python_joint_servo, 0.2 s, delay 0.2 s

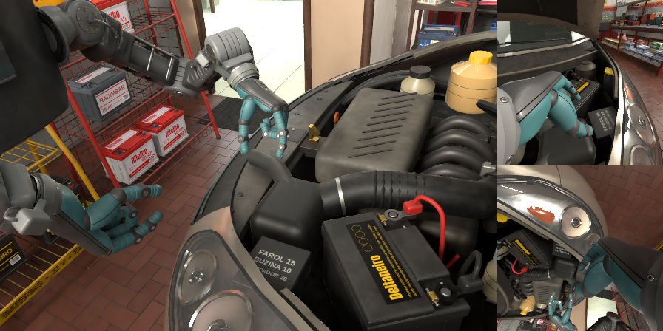R joints 78 62 -75 121 -77 55 -13, 490 -76 1018, 33 93 -16, -15 -12 -98, 17, tips 15 25 124, 16 69 125, 7 43 74, -10 40 66. L joints 15 45 -10 126 52 -70 46, 516 199 945, 9 -51 -86, -99 -1 -11, 40, tips 15 -9 125, 15 -84 126, 7 -43 74, -10 -40 66. Torso joints 269. Camera 830 -363 1367, -43 69 -58, 88 46 -10
right.servo_j([1.366, 1.077, -1.307, 2.106, -1.351, 0.964, -0.230])
right.gripper.move(0.017)
right.move_thumb(0.015, 0.025, 0.124)
right.move_index(0.016, 0.069, 0.125)
right.move_middle(0.007, 0.043, 0.074)
right.move_ring(-0.010, 0.040, 0.066)
left.servo_j([0.270, 0.784, -0.170, 2.197, 0.906, -1.220, 0.796])
left.gripper.move(0.040)
left.move_thumb(0.015, -0.009, 0.125)
left.move_index(0.015, -0.084, 0.126)
left.move_middle(0.007, -0.043, 0.074)
left.move_ring(-0.010, -0.040, 0.066)
torso.move(0.269)

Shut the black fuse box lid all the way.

finish()
